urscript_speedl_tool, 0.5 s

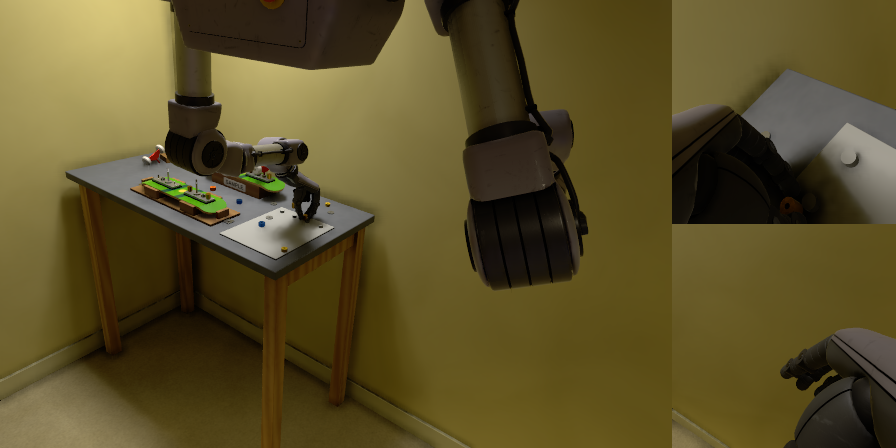R 374 343 772, 0 100 0, 56 0 83, 96, tips 15 -12 123, 26 105 124, 5 106 125, -16 106 122, -40 102 103. L -43 544 1204, 0 100 0, -77 0 -64, 11, tips 15 -33 124, 22 -60 125, 5 -58 126, -11 -40 66, -27 -38 59. Base. Camera 1348, 4 43 90, 100 -8 0

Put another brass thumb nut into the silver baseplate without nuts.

speedl(in_tool([0.000, 0.000, 0.000, 0.00, 0.00, 0.00]), a=5) # right
rq_move(0) # right
set_thumb([0.000, 0.000, 0.000]) # right
set_index([0.000, 0.000, 0.000]) # right
set_middle([0.000, 0.000, 0.000]) # right
set_ring([0.000, 0.000, 0.000]) # right
set_little([0.000, 0.000, 0.000]) # right
speedl(in_tool([0.000, 0.000, 0.000, 0.00, 0.00, 0.00]), a=5) # left
rq_move(255) # left
set_thumb([0.000, -0.007, -0.001]) # left
set_index([-0.001, 0.004, 0.001]) # left
set_middle([0.000, 0.007, -0.001]) # left
set_ring([0.000, 0.000, 0.000]) # left
set_little([0.000, 0.000, 0.000]) # left
set_base([0.000, 0.000, 0.000])
